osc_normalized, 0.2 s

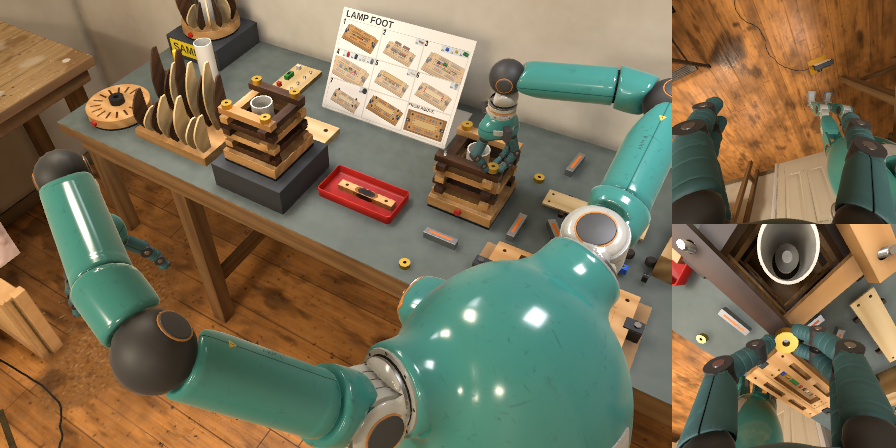R 401 -373 185, -1 0 -100, -29 -96 1, 15, tips 0 -16 145, 12 16 146, -12 16 146. L 401 458 358, 0 -1 -100, 0 -100 1, 126, tips 0 75 145, 12 -74 147, -12 -74 147. Base. Camera -316 449 1112, 60 -34 -73, -53 -84 -5

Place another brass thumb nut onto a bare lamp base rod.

[0.006, -0.001, -0.001, -0.001, -0.002, -0.497, 0.99, 0.000, 0.000, 0.000, 0.000, 0.000, 0.000, 0.000, 0.000, 0.000, 0.000, 0.000, 0.000, 0.000, 0.000, 0.000, -1.00, 0.000, 0.000, 0.000, 0.000, 0.000, 0.000, 0.000, 0.000, 0.000, 0.000, 0.000, 0.000]
